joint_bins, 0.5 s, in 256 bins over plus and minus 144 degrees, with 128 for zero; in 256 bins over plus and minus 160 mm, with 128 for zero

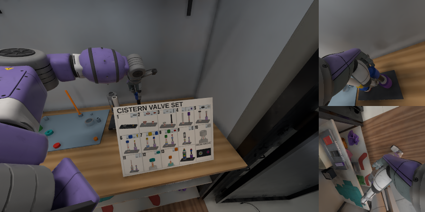R joints -22 30 -10 104 -100 42 -116, 140 -107 677, 11 99 -13, 17 -14 -97, 96, tips 15 -12 123, 21 106 124, 4 106 125, -13 107 122. L joints 139 71 -119 101 60 -83 95, 514 455 1013, 1 -1 -100, -46 -89 1, 41, tips 15 -19 125, 24 -74 125, 6 -74 125, -10 -40 66. Torso joints 442. Base. Head 35 37. Camera 153 50 1339, 65 45 -61, 57 -82 0

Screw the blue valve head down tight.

128 128 128 128 128 128 128 255 128 128 128 128 128 128 128 128 128 128 128 128 122 113 130 104 145 109 162 108 128 128 128 128 128 128 128 128 128 128 128 128 127 128 128 128 128 128
